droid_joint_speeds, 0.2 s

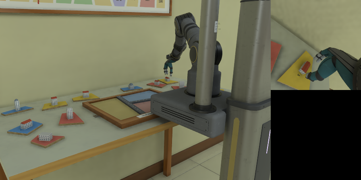R joints 25 57 -20 66 55 33 -57, 578 -324 57, -1 0 -100, 97 -26 -1, 47, tips 13 10 104, 18 69 105, 3 69 105. Torso joints 539. Base. Camera -526 796 378, 76 -59 -27, -61 -79 0

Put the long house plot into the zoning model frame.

[-0.02, 0.01, -0.03, -0.01, -0.02, 0.00, 0.06, 0.41, 0.000, 0.000, 0.000, 0.000, 0.000, 0.000, 0.000, 0.000, 0.000, 0.000, 0.000, 0.000, 0.00]
